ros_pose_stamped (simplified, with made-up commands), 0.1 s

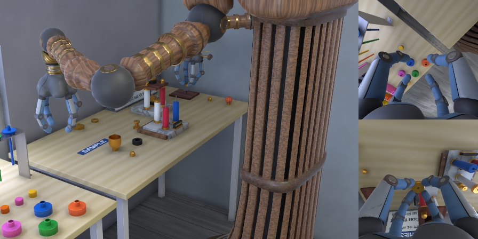R 601 -338 177, 1 6 -100, 60 80 6, 32, tips 0 -26 178, 26 0 178, 0 25 178, -26 0 177. L 445 560 268, 0 0 -100, 0 -100 0, 69, tips 0 45 179, 44 0 179, 0 -44 179, -44 0 179. Base. Camera -777 1442 874, 58 -72 -37, -77 -63 2
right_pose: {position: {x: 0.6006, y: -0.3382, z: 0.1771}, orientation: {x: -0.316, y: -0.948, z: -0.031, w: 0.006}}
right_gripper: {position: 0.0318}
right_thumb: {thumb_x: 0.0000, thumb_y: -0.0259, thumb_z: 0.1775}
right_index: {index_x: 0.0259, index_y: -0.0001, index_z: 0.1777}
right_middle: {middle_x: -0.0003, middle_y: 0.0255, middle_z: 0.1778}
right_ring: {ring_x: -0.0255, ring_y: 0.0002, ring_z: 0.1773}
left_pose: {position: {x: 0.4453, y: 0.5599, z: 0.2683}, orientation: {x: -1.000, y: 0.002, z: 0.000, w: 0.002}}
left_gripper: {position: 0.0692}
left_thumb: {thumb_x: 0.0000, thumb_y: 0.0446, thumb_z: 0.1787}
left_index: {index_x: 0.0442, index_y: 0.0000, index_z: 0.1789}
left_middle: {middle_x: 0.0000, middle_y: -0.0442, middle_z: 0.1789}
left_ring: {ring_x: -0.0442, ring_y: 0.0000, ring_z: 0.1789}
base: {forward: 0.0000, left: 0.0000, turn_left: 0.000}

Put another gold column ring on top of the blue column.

right_pose: {position: {x: 0.5731, y: -0.2973, z: 0.1898}, orientation: {x: -0.319, y: -0.947, z: -0.032, w: 0.015}}
right_gripper: {position: 0.0173}
right_thumb: {thumb_x: 0.0000, thumb_y: -0.0200, thumb_z: 0.1747}
right_index: {index_x: 0.0162, index_y: 0.0000, index_z: 0.1729}
right_middle: {middle_x: 0.0005, middle_y: 0.0158, middle_z: 0.1729}
right_ring: {ring_x: -0.0170, ring_y: 0.0002, ring_z: 0.1735}
left_pose: {position: {x: 0.4454, y: 0.5598, z: 0.2683}, orientation: {x: -1.000, y: 0.002, z: 0.000, w: 0.002}}
left_gripper: {position: 0.0697}
left_thumb: {thumb_x: 0.0000, thumb_y: 0.0451, thumb_z: 0.1791}
left_index: {index_x: 0.0452, index_y: 0.0000, index_z: 0.1792}
left_middle: {middle_x: 0.0000, middle_y: -0.0453, middle_z: 0.1792}
left_ring: {ring_x: -0.0443, ring_y: 0.0000, ring_z: 0.1792}
